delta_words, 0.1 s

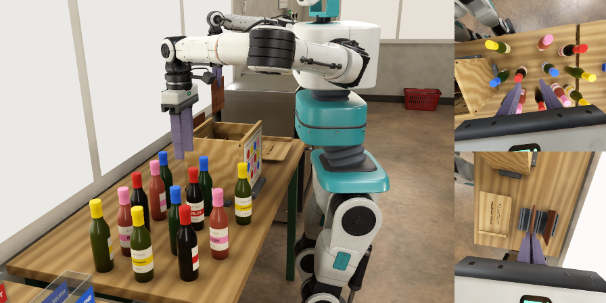R -50 320 1751, 0 100 0, -96 0 27, 3. L -123 362 1033, 0 100 1, -31 1 -95, 50. Base. Camera 614, -1 34 94, 100 3 0

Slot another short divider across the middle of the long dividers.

R right 1 up 44 near 17 ccw 7 close 3 L right 0 B500500500
